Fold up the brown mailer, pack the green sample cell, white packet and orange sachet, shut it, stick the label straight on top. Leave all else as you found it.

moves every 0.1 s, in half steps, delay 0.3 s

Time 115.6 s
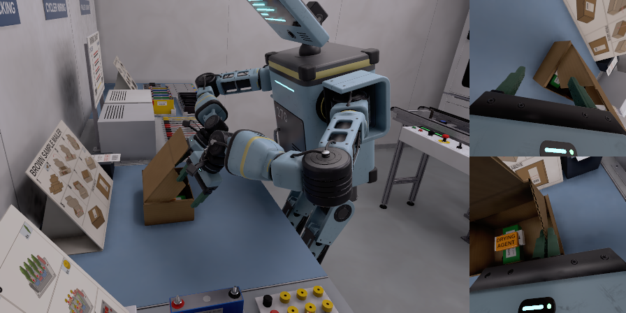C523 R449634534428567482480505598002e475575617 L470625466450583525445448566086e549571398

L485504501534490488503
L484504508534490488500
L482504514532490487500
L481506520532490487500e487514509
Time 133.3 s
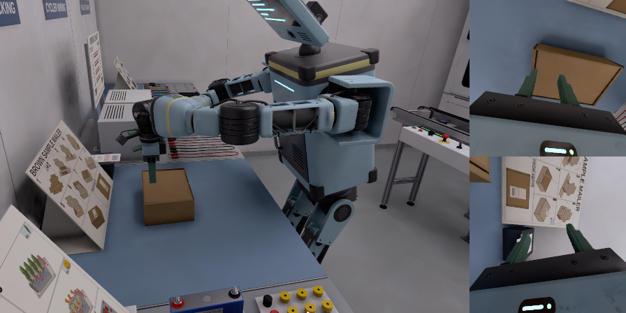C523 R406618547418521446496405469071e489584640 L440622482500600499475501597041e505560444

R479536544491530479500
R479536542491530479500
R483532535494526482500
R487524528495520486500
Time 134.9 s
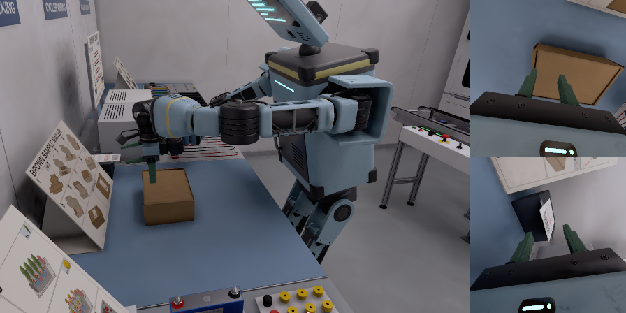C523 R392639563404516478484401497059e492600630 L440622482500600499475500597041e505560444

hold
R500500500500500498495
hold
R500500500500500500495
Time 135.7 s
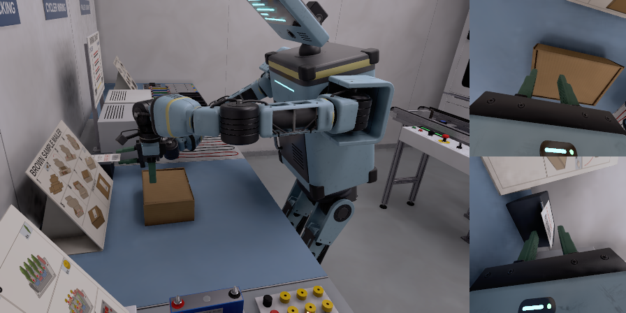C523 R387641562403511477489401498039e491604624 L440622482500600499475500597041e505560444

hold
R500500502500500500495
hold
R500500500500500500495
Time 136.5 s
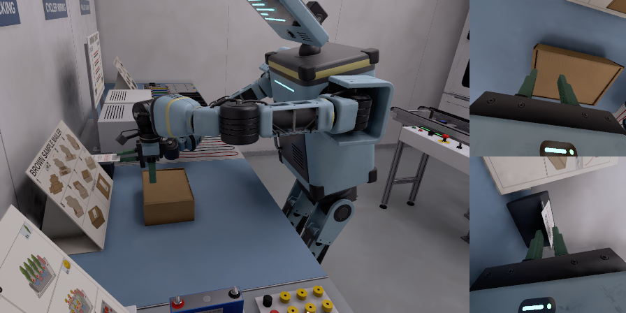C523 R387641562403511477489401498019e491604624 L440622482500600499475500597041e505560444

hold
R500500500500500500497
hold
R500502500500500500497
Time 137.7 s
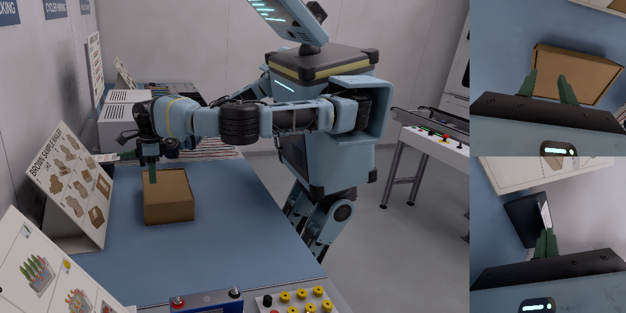C523 R387638562403511477489401498000e491604624 L440622482500600499475501597041e505560444

R500456500
R498474500
hold
hold
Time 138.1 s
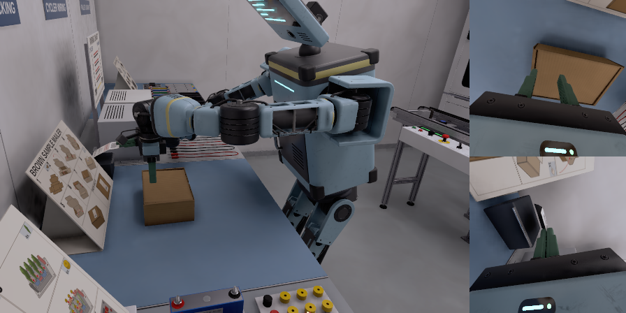C523 R388626562403511477489401498000e489597630 L440622482500600499475500597041e505560444

R526492479
R551484459
R571480445
R579478439e499504494
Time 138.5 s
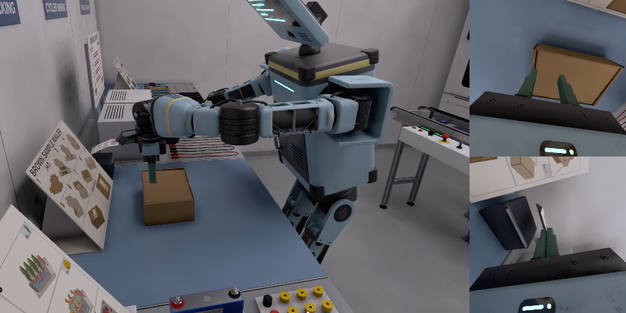C523 R388623562403511477489401498000e489595631 L440622482500600499475500597041e505560444

R584480434500498500500
R582478431
R584486432
R584490434
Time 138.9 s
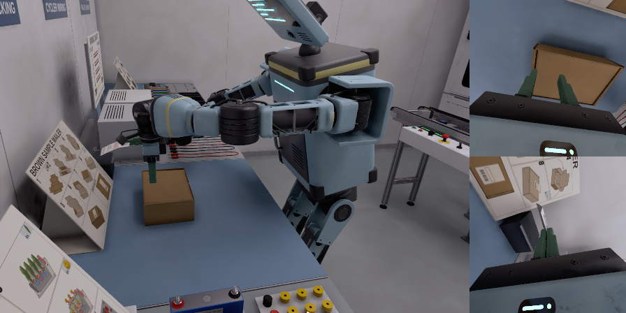C523 R404619550403511477489401498000e490596631 L440622482500600499475500597041e505560444

R584498434e498526458
R584502432500498500500
R584508432
R584514432 L499500504
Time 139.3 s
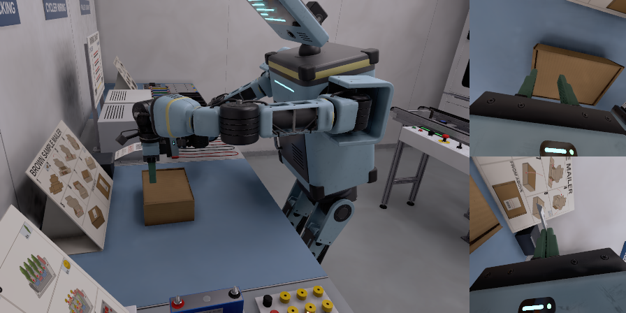C523 R422616536404512476489401498000e490601625 L440622482500600499475501597041e505560444

R584518434502498500500 L492504525
R581518437e515534438 L485506546
R568516449e514526444 L481506555
R553514459e513520454 L483506552
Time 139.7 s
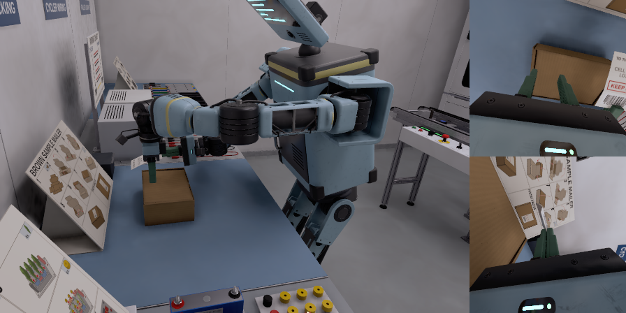C523 R440618521404512475489401497000e491609614 L440622483500600499475500597041e505560444

R530508476 L491504531
hold
hold
hold
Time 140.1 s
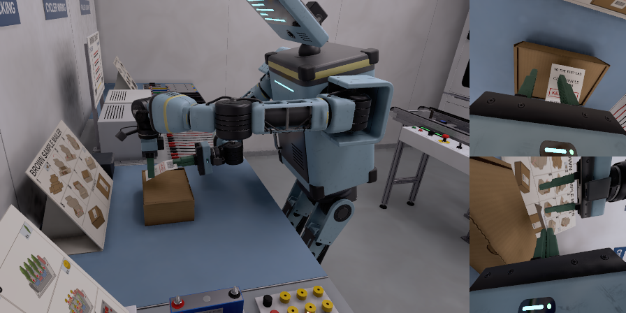C523 R454621511404512475489401497000e494615602 L436623493500600499475501597041e502561455

hold
hold
hold
R498500500
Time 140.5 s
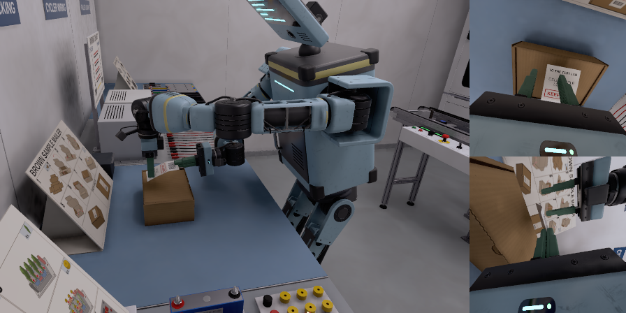C523 R454621511404512475489401497000e495615601 L436623493500600499475501597041e502561456

hold
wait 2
R503522503 L499514522
R506544508500502502500 L499528545
R506548510 L501536556
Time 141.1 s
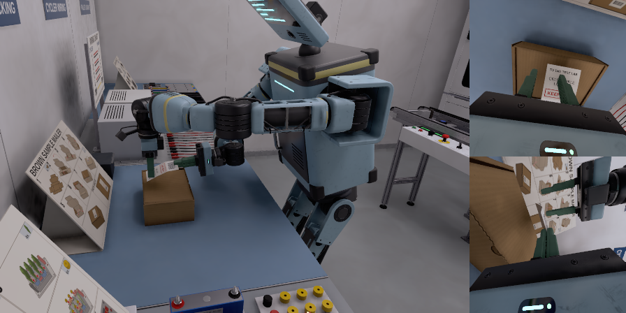C523 R454621511404512475489401497000e494615601 L436623493500600499475501597041e502561456

R505536505 L500536551
R508530502 L502546533
R508526500 L501552515
R506516501 L499542504
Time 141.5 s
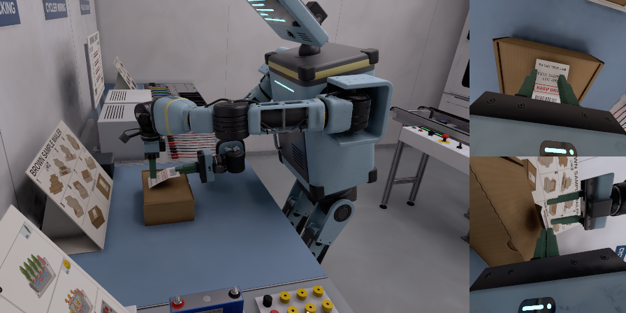C523 R455629512404511476490401497000e497618601 L436629502500600499475501597041e501564463

L500528502
L500518502
R500500500500500500512 L500520500500498500500
L500522500
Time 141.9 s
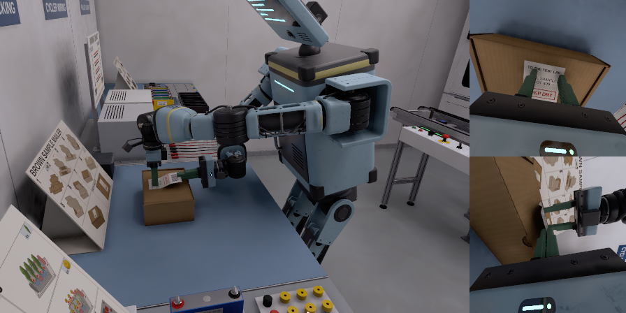C523 R456634512404511476489401497000e499620602 L436638506500600499475501597041e501570469

hold
hold
R496498499
hold
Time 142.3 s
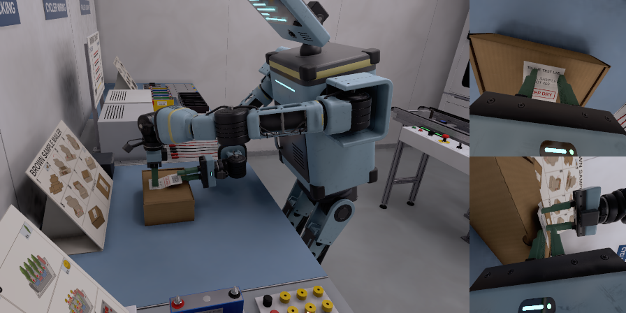C523 R457634513404511476489401497012e499619602 L436639506498600499474500597041e501571469

hold
hold
hold
hold
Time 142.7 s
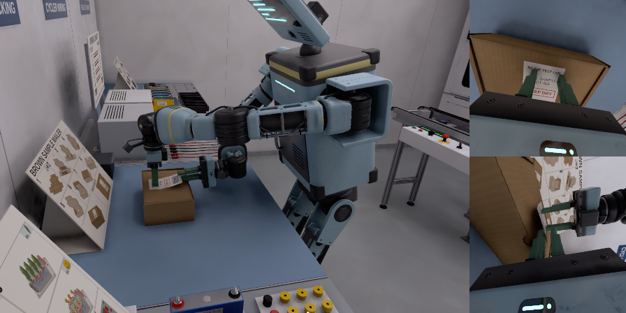C523 R457634512404511476489401497012e499619602 L436639506498600499474500597041e501571469

R494498501
R492498500
hold
hold
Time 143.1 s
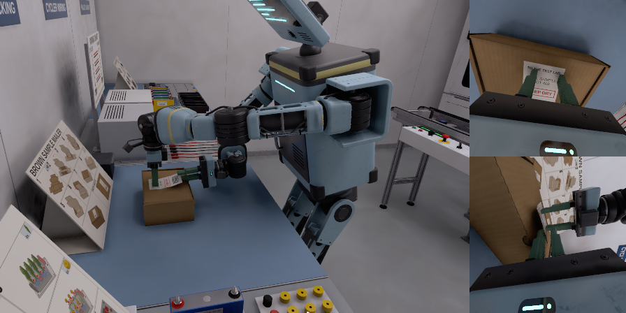C523 R457634512404511476490401497012e499619602 L436639506498600499474500597041e501571469

hold
R516500504 L500516500
R535498510e505504505 L500512500
R538494520 L500510500
R528486529500500500508 L500510500500500498500
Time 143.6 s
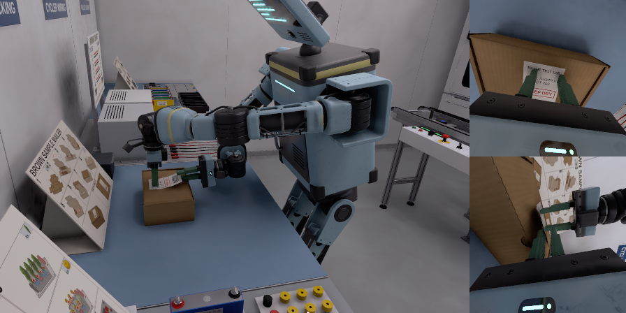C523 R456633512404511476490401497012e499619602 L436639506498600499474500597041e501571469

R507476557
R486466583498500500510 L500508500
R476462599e491458599 L500500500
R476460601500502500508e494450601 L506490501e498486491
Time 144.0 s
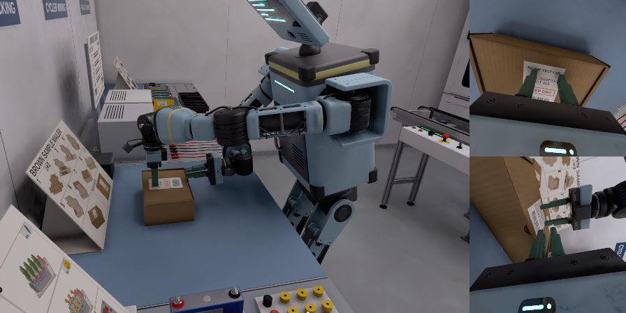C523 R463632516404511476489401497018e500620605 L436639506499600500474500597041e501571469

R476458599e502444601 L530486503
R479460596500500500504e511440599 L557490503500500502500
R482466584e514444586 L551504502
R484474568 L526514502
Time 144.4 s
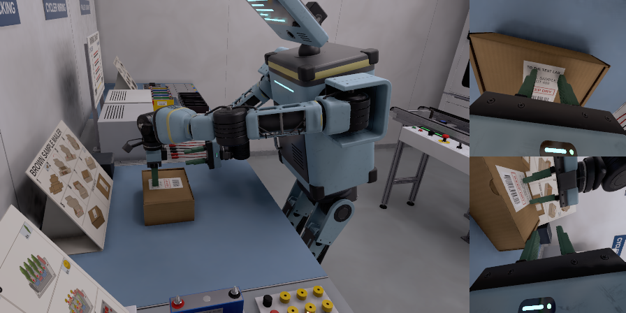C523 R460624536404511476489401498036e499612625 L436638506500600500474500597041e501570468

R488486540 L506518501
L502516500
L500510500
hold
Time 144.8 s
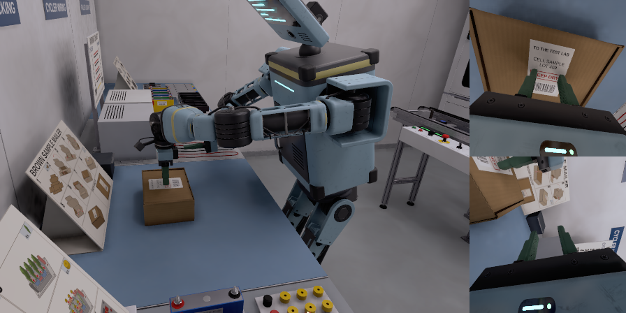C523 R456616554404511475489401498040e502600644 L445638507499600500474500597041e502568458

L500498498
L504488499
L529484507
L556490516
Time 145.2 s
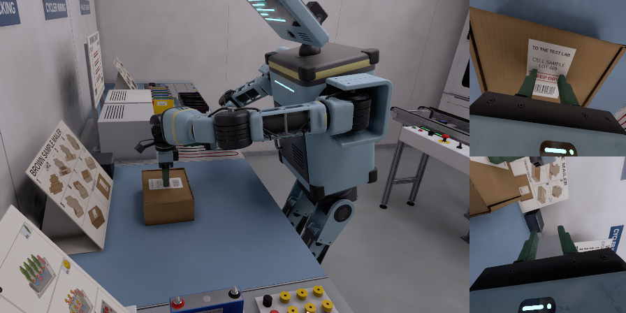C523 R455615556404511476489401498040e502599646 L445639507499600500474500597041e502569459

L549504512
L525514506
L508518502
L501516502
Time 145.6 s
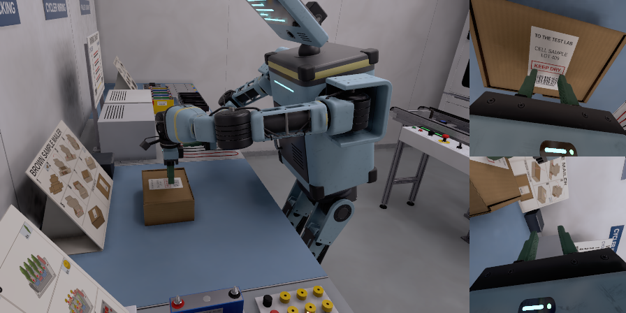C523 R455615556404511476489401498040e502599646 L452637508499600500474500597041e503568454

L500510500
hold
hold
hold
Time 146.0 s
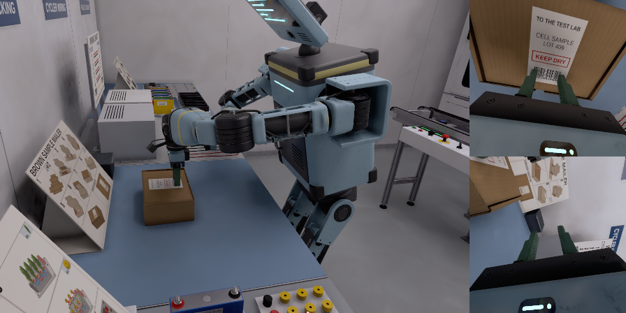C523 R455615556404511476489401498040e502599646 L455640509500600500474500597041e503569453

hold
hold
R502502500
hold
R502500500
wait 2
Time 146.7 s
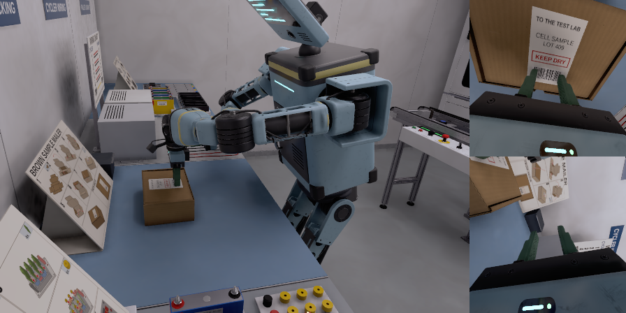C523 R455615556404511476489401498040e502599646 L455640509499600500474500597041e503569453

L500476500e498478500
L500448492
L499434463
L505448429
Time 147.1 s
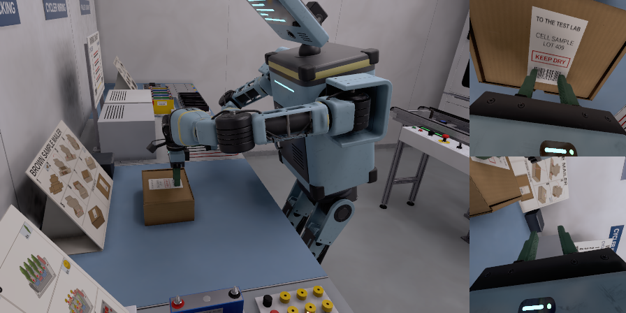C523 R456615556404511476489401498040e503599646 L455640509500600500474500597041e503569453

L504458408
L504468400498500500500e530476425
L504474398e534478428
L504474398e537482431
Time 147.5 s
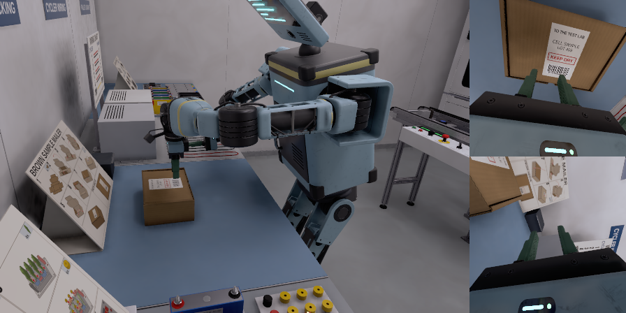C523 R456615556404511476489401498040e503599646 L455627499499600500474500597041e505562445

L504476398e538484437
L503476402
L504480417
L503484437
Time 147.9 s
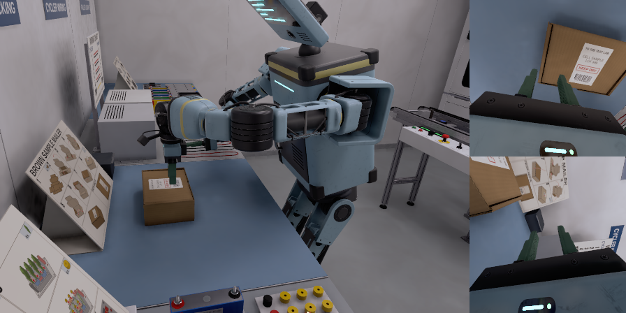C523 R456615556404511476489401498040e503599646 L457621477499600500474500597041e512558430

L500490467
L500498490
L500502500
hold
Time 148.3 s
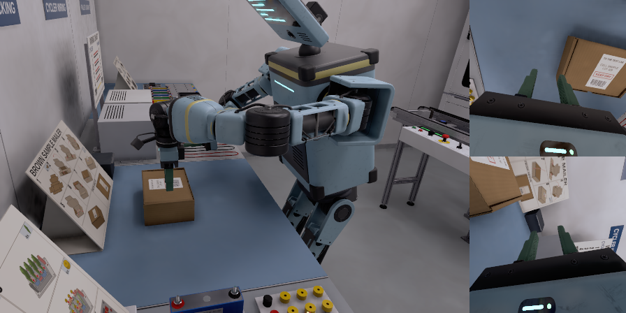C523 R456615556404511476489401498040e503599646 L458617461499600500474500597041e520556419

L500500500
hold
hold
hold
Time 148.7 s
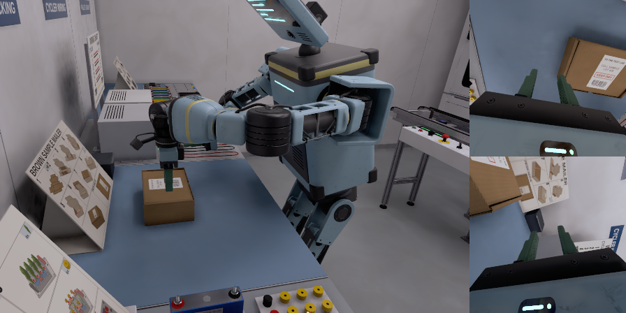C523 R456615556404511476489401498040e503599646 L458617461500600500474500597041e520556419

hold
hold
hold
hold
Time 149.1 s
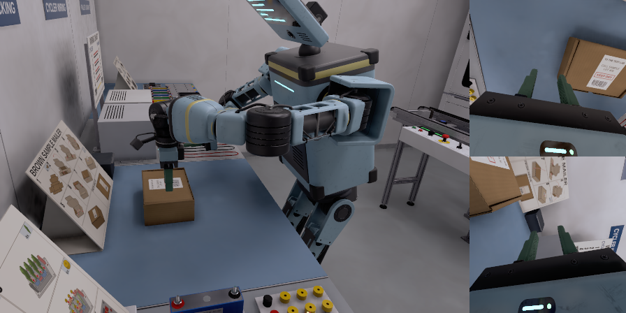C523 R456615556404511476489401498040e503599646 L458617461500600499474500597041e520556419

hold
hold
hold
hold
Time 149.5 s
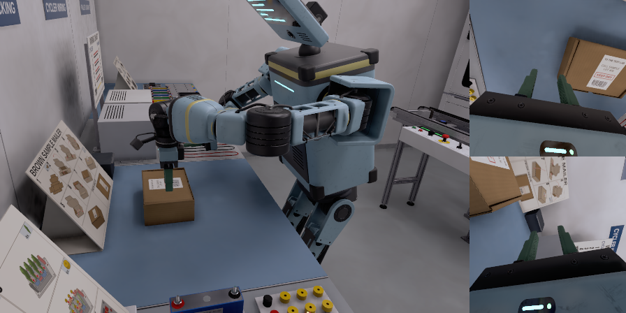C523 R456615556404511476489401498040e503599646 L458617461500600499474500597041e520556419

done
